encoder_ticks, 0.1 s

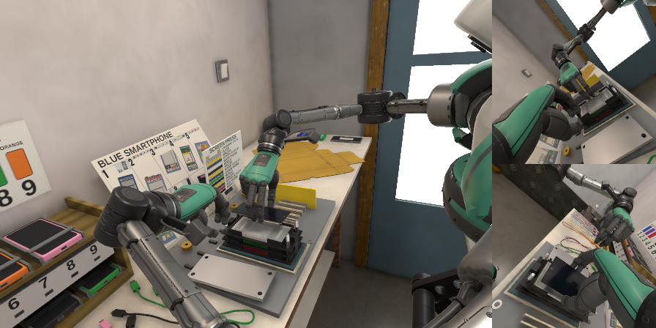R joints 86 35 -81 95 107 -56 -39, 476 31 124, 1 14 -99, 0 99 14, 55, tips 15 13 124, 24 83 126, 6 83 125, -10 42 56, -22 42 51. L joints 53 48 -31 85 118 -83 -67, 507 176 169, 2 -45 -89, 1 89 -45, 14, tips 15 -32 125, 24 -61 125, 7 -61 125, -10 -40 65, -22 -39 59. Torso joints 259. Base. Camera 198 558 494, 47 -79 -38, -87 -48 -9
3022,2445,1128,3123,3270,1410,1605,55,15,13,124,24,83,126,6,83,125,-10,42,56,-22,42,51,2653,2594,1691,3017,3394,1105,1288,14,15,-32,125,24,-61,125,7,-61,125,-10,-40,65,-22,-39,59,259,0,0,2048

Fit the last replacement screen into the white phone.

3043,2398,1092,3098,3223,1385,1650,40,18,47,116,22,65,123,6,66,121,-10,42,57,-21,41,52,2685,2608,1674,3007,3362,1061,1301,14,15,-32,125,24,-61,125,7,-61,125,-10,-40,66,-21,-40,59,259,0,0,2048
